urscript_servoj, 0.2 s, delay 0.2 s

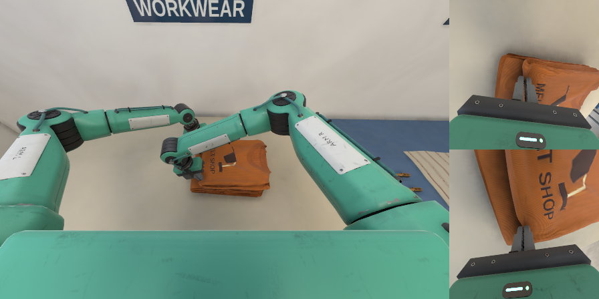R joints 84 -9 -111 88 -93 88 -83, 431 111 80, 0 -32 -95, 1 -95 32, 3. L joints 79 34 -101 89 92 -58 54, 617 103 84, 1 -32 -95, 1 -95 32, 4. Torso joints 700. Base. Head 0 53. Camera 130 2 683, 60 0 -80, 0 -100 0
servoj([1.4661, -0.1553, -1.9445, 1.5305, -1.6233, 1.5292, -1.4404]) # right
rq_move(249) # right
servoj([1.3833, 0.5897, -1.7560, 1.5613, 1.5993, -1.0125, 0.9381]) # left
rq_move(245) # left
set_torso([0.700])
set_base([0.000, 0.000, 0.0000])
set_head([-0.0002, 0.9194])

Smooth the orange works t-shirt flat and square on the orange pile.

servoj([1.4728, -0.1598, -1.9372, 1.5293, -1.6155, 1.5365, -1.4402]) # right
rq_move(242) # right
servoj([1.3871, 0.5957, -1.7533, 1.5669, 1.6035, -1.0185, 0.9371]) # left
rq_move(255) # left
set_base([0.000, 0.000, 0.0002])
set_head([-0.0002, 0.9178])
